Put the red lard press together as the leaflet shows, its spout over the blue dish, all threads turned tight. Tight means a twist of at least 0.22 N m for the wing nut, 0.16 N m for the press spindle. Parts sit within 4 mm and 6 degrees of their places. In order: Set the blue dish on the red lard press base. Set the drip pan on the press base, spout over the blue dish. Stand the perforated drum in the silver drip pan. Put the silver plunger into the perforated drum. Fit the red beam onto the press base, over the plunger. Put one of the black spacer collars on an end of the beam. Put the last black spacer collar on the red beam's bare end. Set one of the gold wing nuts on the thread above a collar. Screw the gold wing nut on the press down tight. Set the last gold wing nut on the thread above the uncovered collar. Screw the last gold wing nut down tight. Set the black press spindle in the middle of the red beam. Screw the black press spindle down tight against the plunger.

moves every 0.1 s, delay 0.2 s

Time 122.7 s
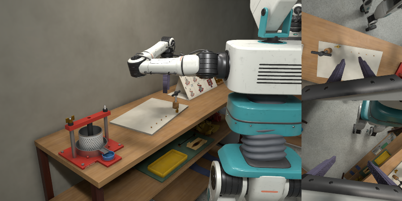C521 R666579566500600500400500505128e731531534 L524622602500600499475499403054e488571539

L529515529501504500500
L519521520501503500500
L510521512501502500500
L504516505
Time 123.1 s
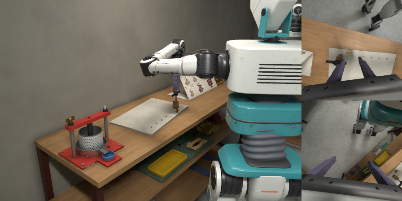C521 R667579567500600500400500505128e731531534 L537628615500600499469499405054e500575552

L501510501
L500504500
hold
hold
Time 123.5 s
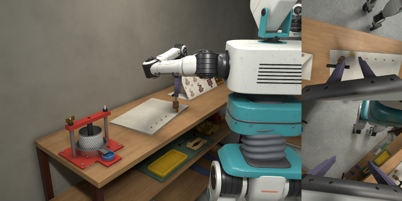C521 R666579567500600500400500505128e731531534 L538633617500600500469500405054e501577552

hold
L500510499500503500500
L500520499500505500500
L500526499500504500500
L500527499
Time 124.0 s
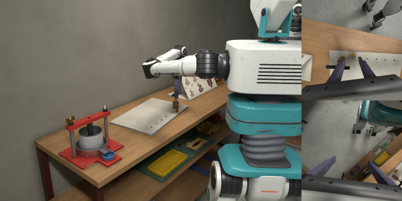C521 R666579566500600500400500505128e731531534 L538638616500600500465500406054e501578552

L500528499500501500500
L500528500
L500527500
L500524500
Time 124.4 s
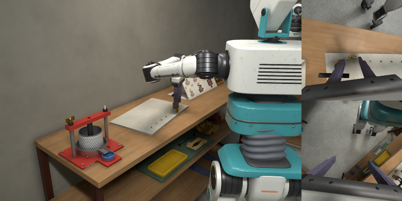C521 R666579566500600500400500505128e731531534 L538650616500600500463500407054e501583551

L500518500
L500512500
L501506500
hold
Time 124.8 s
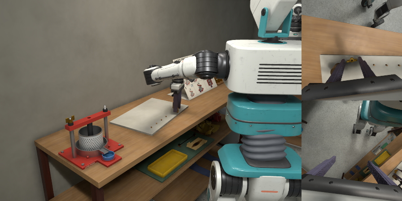C521 R666579567500600500400500505128e731531534 L538658616500600500463500407054e502586550

hold
L499500500500500500460
L499500500500500500460
L500500500500500500460
L500500500500500500460
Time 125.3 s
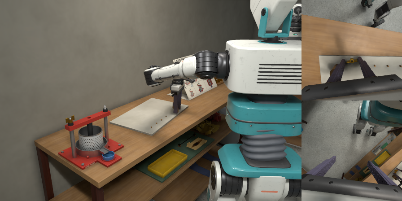C521 R666579567500600500400500505128e731531534 L538659616500600500463500407046e502586550

L500500500500500500490
L500500500500500500490
L500500500500500500490
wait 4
L500488500
L500476500
L500463500
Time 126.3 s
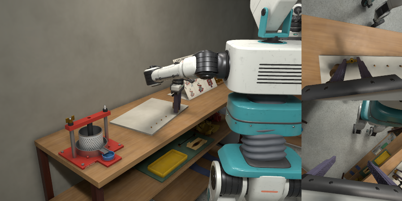C521 R666579567500600500400500505128e731531534 L538657616500600500463500407041e502585550

L500454500
L500448500
L498449497500499500500
L492457491500494500500
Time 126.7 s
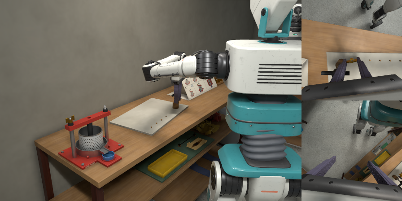C521 R666579567500600500400500505128e731531534 L538635616500600501463500407041e500578552

L484467484499489500500
L474477476499483499500
L466484468500479499500
L463488464500476500500
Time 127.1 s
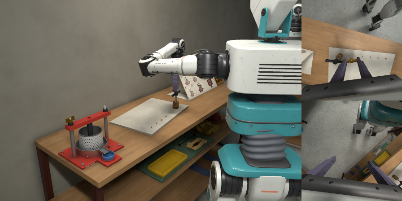C521 R667579567500600500400500505128e731531534 L531622609500600501479501402041e494572546

L463489464499473500500
L463489464498470500500
L462489464499469500500
L462489464500468500500
